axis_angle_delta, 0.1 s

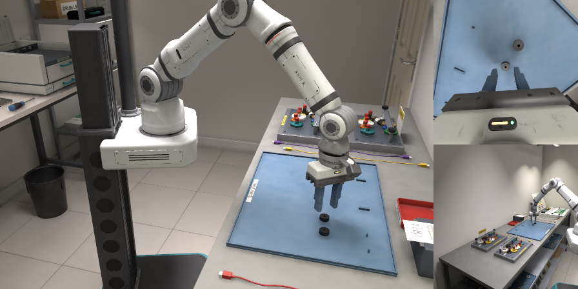R 496 -407 56, -1 0 -100, -96 -29 1, 36. Base. Camera 174 -1234 615, 5 91 -42, 100 -5 0

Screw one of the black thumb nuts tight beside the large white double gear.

position: 0.0 0.0 -0.6
base: 0.0 0.0 0.0
